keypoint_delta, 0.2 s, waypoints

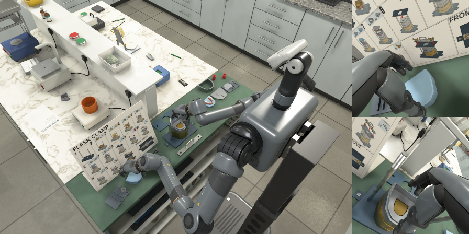R 22 1150 909, 1 100 2, -72 0 70, 84, tips 17 -9 123, 28 98 126, 6 84 122, -17 91 121. L -214 1228 635, -1 100 0, 96 1 -30, 81, tips 16 3 124, 28 -95 125, 6 -95 125, -17 -95 121. Base. Camera 2180, 0 78 63, 100 0 0

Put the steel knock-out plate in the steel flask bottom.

R500500500491500509510500490t500497499i501507498m500460458r504450453 L500500500t500499500i500500500m500499500r500500500 B500500500
